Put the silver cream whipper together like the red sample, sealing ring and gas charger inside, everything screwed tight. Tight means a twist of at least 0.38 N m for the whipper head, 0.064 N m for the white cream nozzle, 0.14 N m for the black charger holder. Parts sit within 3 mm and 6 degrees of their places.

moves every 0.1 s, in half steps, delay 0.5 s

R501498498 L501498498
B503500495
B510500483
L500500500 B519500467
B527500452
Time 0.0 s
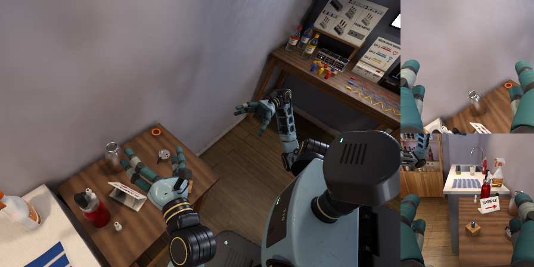C550 R568652398425507434434496575112t519434631i519566631m481566631r481434631e634702385 L484612323456507590584539538112t519566631i519434631m481434631r481566631e503660218

R495504504 B534500440
B539500431
B542499428
B541499429
L505498498 B537499435
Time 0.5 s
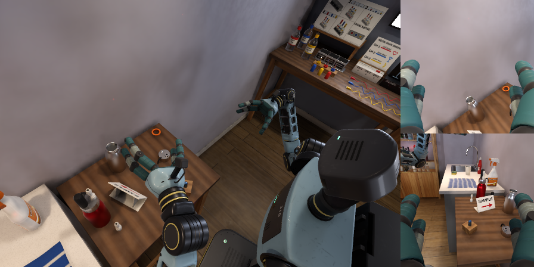C550 R570652402421507439439495579112t519434631i519566631m481566631r481434631e634702386 L482611333462506592586540532112t519566631i519434631m481434631r481566631e496660224

B531500444
B524500458
B515500474
hold
hold
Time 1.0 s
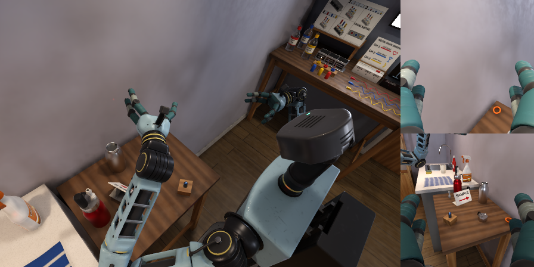C550 R580653419408507460460496592112t519434631i519566631m481566631r481434631e639702386 L477612373486507599591539510112t519566631i519434631m481434631r481566631e466660263

hold
hold
hold
hold
hold
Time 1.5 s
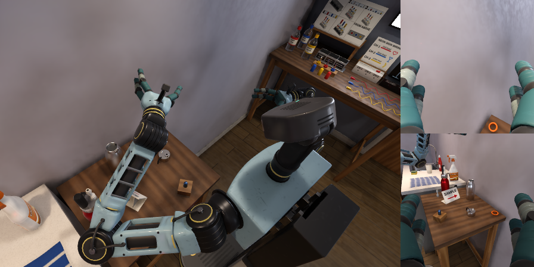C550 R586653425405507470470496595112t519434631i519566631m481566631r481434631e641702386 L479612391497507600592539500112t519566631i519434631m481434631r481566631e453660286

hold
hold
L504500497501502498500
L509502500501506489500
L521502499501512476500e501504498
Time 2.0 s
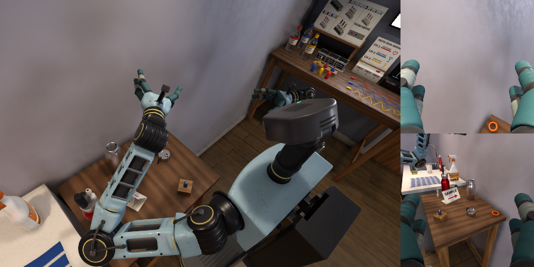C550 R586653425405507470470496595112t519434631i519566631m481566631r481434631e641702386 L479612390497507600592539500112t519566631i519434631m481434631r481566631e454660286

L533504497500520457500e502502492
L548502494498528438500e502506492
L559496490498538418500e504510488
L566486485495546396500e505514487
L567472476493552375500e507514483
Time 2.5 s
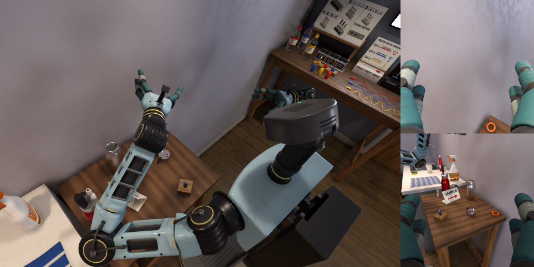C550 R586653425405507470470496595112t519434631i519566631m481566631r481434631e641702386 L480612390499506600593537499112t519566631i519434631m481434631r481566631e454660286

L558456467488556354500e507516479
L540438458485560334500e509518478
L513420453478564317500e510520476
L477406454475568302500e510520476
L432404458470572288500e512520477
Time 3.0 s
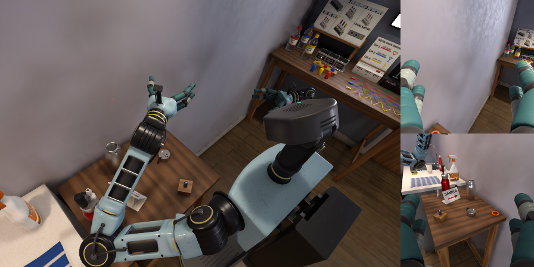C550 R586653425405507470470496595112t519434631i519566631m481566631r481434631e641702386 L490612389521504598598494480112t519566631i519434631m481434631r481566631e454661284

L386416468470574277500e513520475
L344440480472574269500
L310480493474572263500
L290528506478568261500
L287582515482562258500
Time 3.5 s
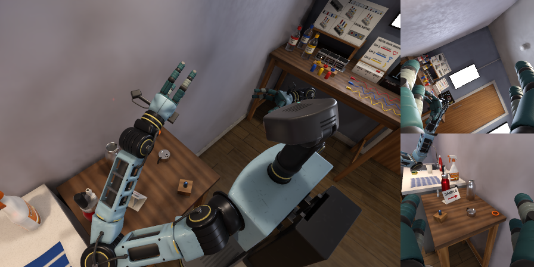C550 R586653425405507470470496595112t519434631i519566631m481566631r481434631e641702386 L496597380546466582504408460112t519566631i519434631m481434631r481566631e456664279

L301632518485550260500
L332676519488538264500
L374706513488524273500e511508474
L419724505486514283500e510504476
L455726488484500298500e510500476
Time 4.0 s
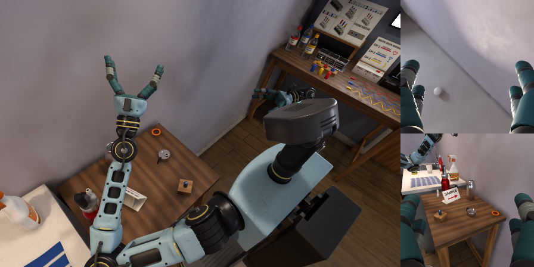C550 R586653425405507470470496595112t519434631i519566631m481566631r481434631e641702386 L461589378499438579401509505112t519566631i519434631m481434631r481566631e458667273

L481716467482484310500e511504479
L503696450480472327500e512506481
L522672440477464348500e511506483
L535644437474462372500e508504484
L538614441476466395500e506502488
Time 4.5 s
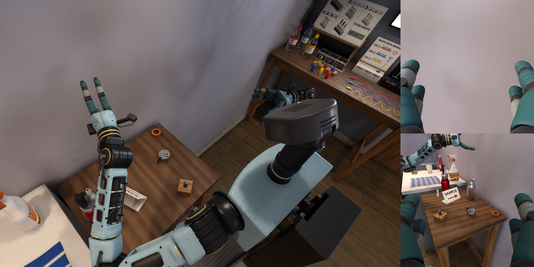C550 R586653425405507470470496595112t519434631i519566631m481566631r481434631e641702386 L432622382456486589501599517112t519566631i519434631m481434631r481566631e461669267

L536584449477472418500
L530556459483478442500
L521534473487486464500
hold
hold
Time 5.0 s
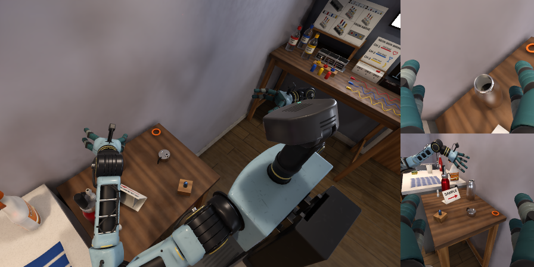C550 R586653425405507470470496595112t519434631i519566631m481566631r481434631e641702386 L432666372466554577593530520112t519566631i519434631m481434631r481566631e464671263

hold
hold
hold
hold
L504498497
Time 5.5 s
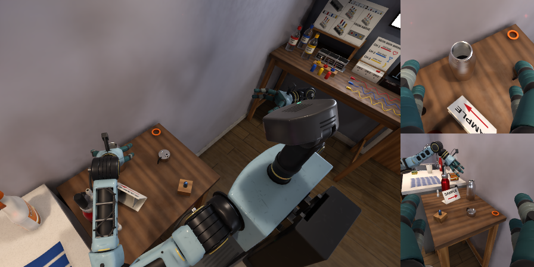C550 R586653425405507470470496595112t519434631i519566631m481566631r481434631e641702386 L437676365479570568595500530112t519566631i519434631m481434631r481566631e465672261

L504496497
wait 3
L503502499498498499500t500499500i500501500m500501500r500499500
L505514503496492495500t500495500i500505500m500505500r500495500
L511532508490484493500
L518552514482468486500r500497500
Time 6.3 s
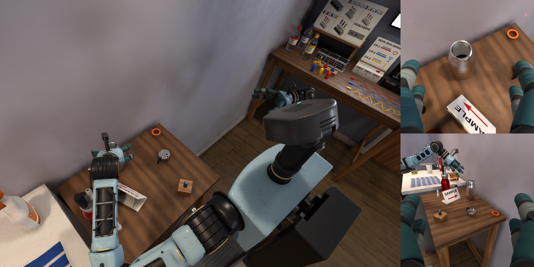C550 R586653425405507470470496595112t519434631i519566631m481566631r481434631e641702386 L438676365479571568595500530112t519566631i519434631m481434631r481566631e465672261

L523564521475452483500t500493502i500511503m500511503r500490503
L519570528473440483500t500499500i500501500m500501500r500499500
L516572533473438486500t500493501i500510502m500510502r500489502
L511564531480446492500t500489501i500517502m500517502r500482502
L506554523484460496500t500502499i500497499m500497499r500503499
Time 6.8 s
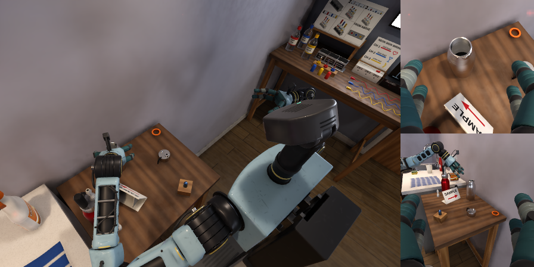C550 R586653425405507470470496595112t519434631i519566631m481566631r481434631e641702386 L438678365478573565594499533108t519562631i519438631m481438631r481562631e464671262

L502534513490476497500
L502516505496488500500i500488497m500488497
Lr500506498
L501500498
hold
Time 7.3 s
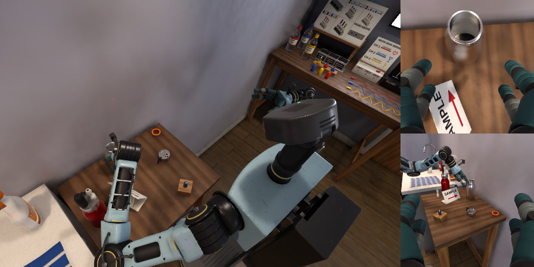C550 R586653425405507470470496595112t519434631i519566631m481566631r481434631e641702386 L441694371466585539573498568084t519551633i519451634m481451634r481548634e462677278

hold
hold
hold
L499500497
hold
hold
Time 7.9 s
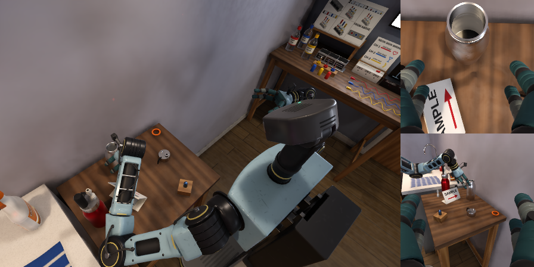C550 R586653425405507470470496595112t519434631i519566631m481566631r481434631e641702386 L441697373463587534568500574103t519560631i519440631m481440631r481560631e462679284

hold
L492510507
L482522518
L467534533
L458542541501500498500
L452546545
L452546545
L461538536
L470528527
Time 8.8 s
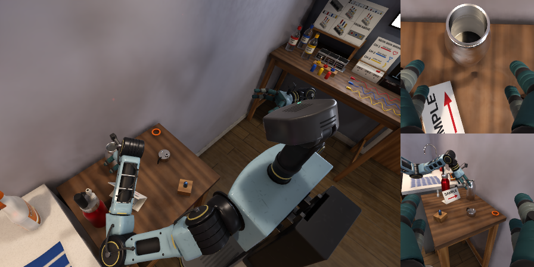C550 R586653425405507470470496595112t519434631i519566631m481566631r481434631e641702386 L439699374463587533568500574103t519560631i519440631m481440631r481560631e462680284

hold
L493506505
hold
hold
Lt500494500i500506500m500506500r500494500
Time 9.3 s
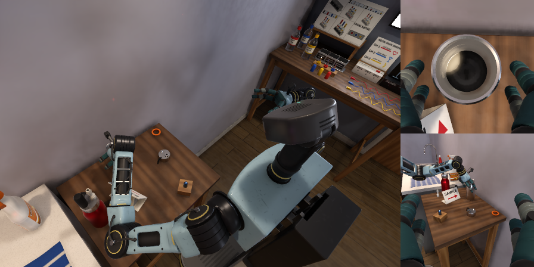C550 R586653425405507470470496595112t519434631i519566631m481566631r481434631e641702386 L430708383464587533568500574103t519560631i519440631m481440631r481560631e463682292

Lt500488500i500512500m500512500r500488500
Lt500488500i500512500m500512500r500488500
Lt500488500i500512500m500512500r500489500
Lt500488500i500512500m500512500r500489500
Lt500488500i500512500m500512500r500488500
Lt500494500i500512500m500512500r500489500
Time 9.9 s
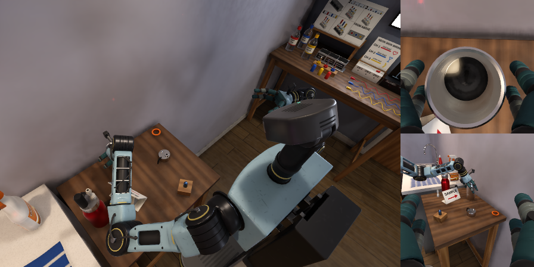C550 R586653425405507470470496595112t519434631i519566631m481566631r481434631e641702386 L429710385464587534568500574101t519558631i519441631m481441631r481559631e464682294

Lt500499500i500501500m500501500r500499500
Lt500493499i500510499m500510499r500493499
Lt500487498i500519498m500519498r500483498
L500496500t500483497i500525496m500526496r500477496
L501488498
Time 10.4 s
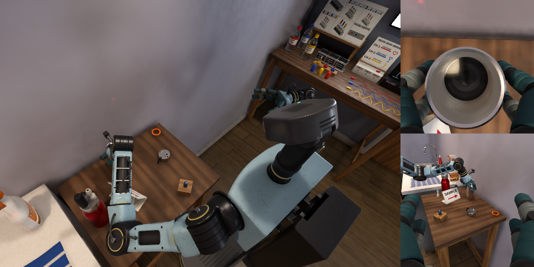C550 R586653425405507470470496595112t519434631i519566631m481566631r481434631e641702386 L429710385464587534568500574068t519541631i519457631m481457631r481544631e464682294

L504478497t500485498
L518470496i500525496r500479497
L540466492502502501500
L573460490500510500500
L597454492498518499500e498496495
L617450496496528498500e497494501
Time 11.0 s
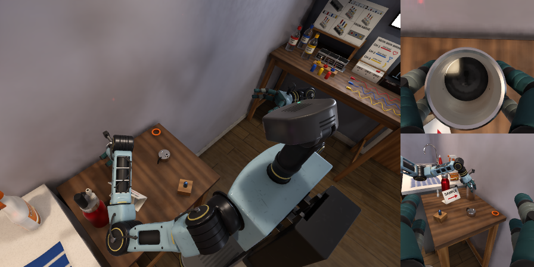C550 R586653425405507470470496595112t519434631i519566631m481566631r481434631e641702386 L429710385464587533568500574061t519537630i519460631m481460631r481538631e464682294

L626452500495536497500
L632456506496544495500
L632460510496550495500
L635466514497552496500
L637472515499552497500
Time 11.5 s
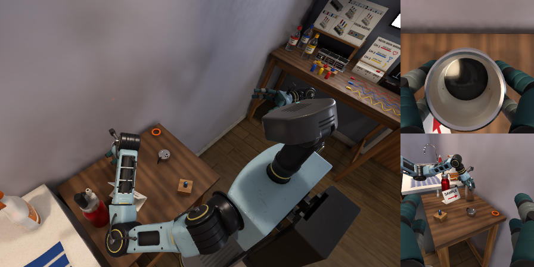C550 R586653425405507470470496595112t519434631i519566631m481566631r481434631e641702386 L436704384464587535569500572061t519537630i519460631m481460631r481538631e464682293

L638482516501552498500
L638494516503552499500
L638512516504548500500e519518533
L635528514504542500500
L622546509505534498500
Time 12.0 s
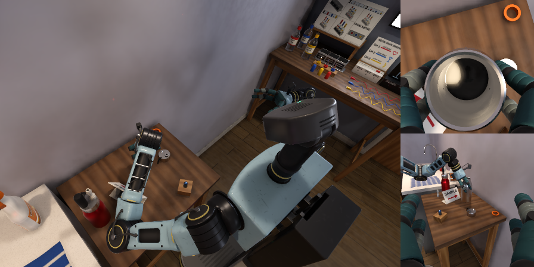C550 R586653425405507470470496595112t519434631i519566631m481566631r481434631e641702386 L464695385478588541588500547061t519537630i519460631m481460631r481538631e464682296

L604560504505524498500
L575562499503516499500
L547554495503508499500
L522542496
L509532496
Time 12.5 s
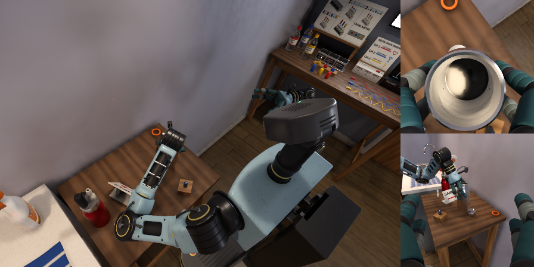C550 R586653425405507470470496595112t519434631i519566631m481566631r481434631e641702386 L492695389492588548599500515061t519537630i519460631m481460631r481538631e468686303

hold
hold
L502500496
hold
hold
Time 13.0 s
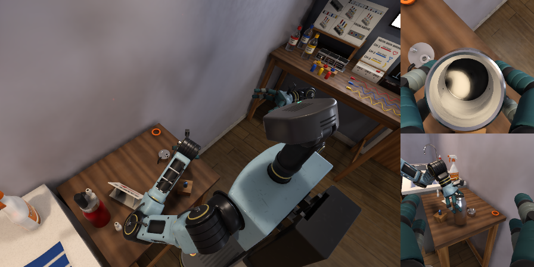C550 R586653425405507470470496595112t519434631i519566631m481566631r481434631e641702386 L507707390498587550600500504061t519537630i519460631m481460631r481538631e473691303

L499502497t500489499i500518498m500518498r500484498
Lt500496500i500506500m500506500r500495500
L499500497t500501500i500499500m500499500r500501500
Lt500503500i500497500m500497500r500503500
Lt500505500i500495500m500495500r500505500
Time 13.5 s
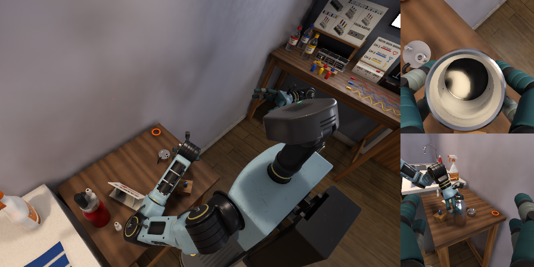C550 R586653425405507470470496595112t519434631i519566631m481566631r481434631e641702386 L507709390498587550600500504061t519537630i519460631m481460631r481538631e473692302

Lt500518500i500483500m500483500r500517500
Lt499519500i500486500m500487500r500515500
Lt499512500i500491500m500492500r500511500
Lt500502500
hold
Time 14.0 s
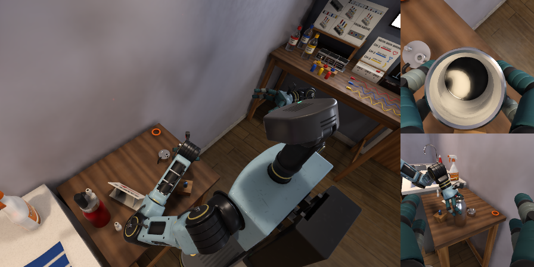C550 R586653425405507470470496595112t519434631i519566631m481566631r481434631e641702386 L507710390498587550600500504065t519539631i519458631m481458631r481540631e473692302

Lt500498500
hold
hold
hold
hold
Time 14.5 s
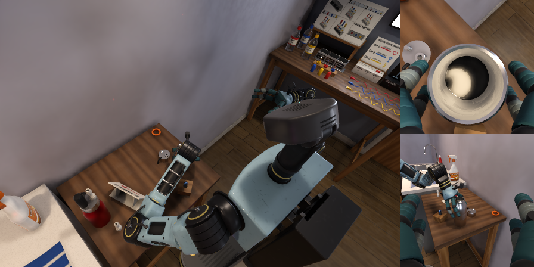C550 R586653425405507470470496595112t519434631i519566631m481566631r481434631e641702386 L507710390498587550600500504097t518557631i519444632m481445631r481555631e473692301

hold
L500496496
L502488483
L501480467
L503470452
L501466446
L503464459
L502464479498498499500e490488511
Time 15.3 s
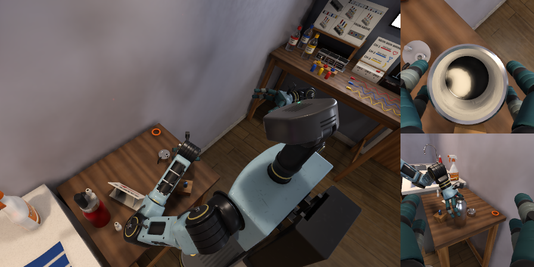C550 R586653425405507470470496595112t519434631i519566631m481566631r481434631e641702386 L507710390498587550600500504095t519555631i519444632m481445631r481555631e473692301

L501450512498494499500
L498434539496490500500
L489422573496484500500e496454613
L480422600496480500500e485422621
L461442619496474498500e488416609
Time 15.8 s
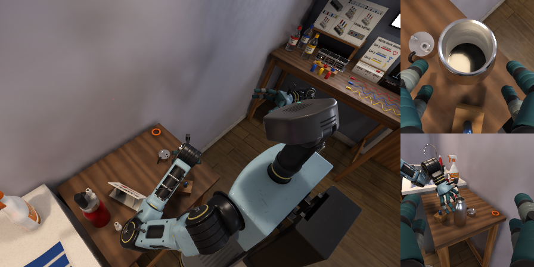C550 R586653425405507470470496595112t519434631i519566631m481566631r481434631e641702386 L507705383498586551600500504095t519555631i519444632m481445631r481555631e471691297

L442472630496472498500e502434591
L426508626498468499500e515458571
L415536620500466500500
L409558610500466500500
L403572600502468501500
